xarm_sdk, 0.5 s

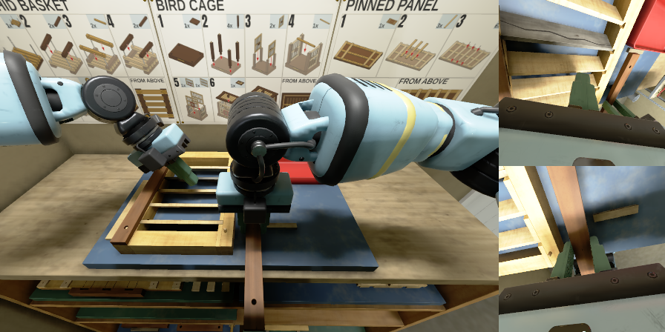R 429 -14 73, 1 0 -100, -2 -100 0, 27. L 541 126 93, -2 -50 -86, -3 -86 50, 0. Base. Head -1 40. Camera 233 -2 386, 77 -2 -64, -2 -100 0
right.set_servo_cartesian([428.9, -13.5, 73.4, -179.9, -0.4, -1.2])
right.set_gripper_position(209)
left.set_servo_cartesian([541.3, 125.8, 93.1, 149.9, 0.3, -1.9])
left.set_gripper_position(0)
base.move(0.0, 0.0, 0.0)
head.move(-1.2, 39.6)

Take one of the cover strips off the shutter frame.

right.set_servo_cartesian([425.4, -15.4, 38.8, -179.9, -0.1, -1.2])
right.set_gripper_position(0)
left.set_servo_cartesian([541.6, 126.0, 92.6, 149.9, 0.4, -1.9])
base.move(0.1, -0.1, 0.0)
